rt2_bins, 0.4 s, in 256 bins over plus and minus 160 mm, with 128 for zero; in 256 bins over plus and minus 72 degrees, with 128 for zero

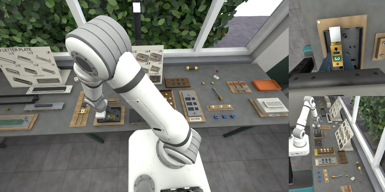R 296 372 55, 1 1 -100, 100 -3 1, 29. Base. Camera -7 145 742, 54 -4 -84, -7 -100 0

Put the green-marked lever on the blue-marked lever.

0 128 128 118 128 127 128 255 128 128 128
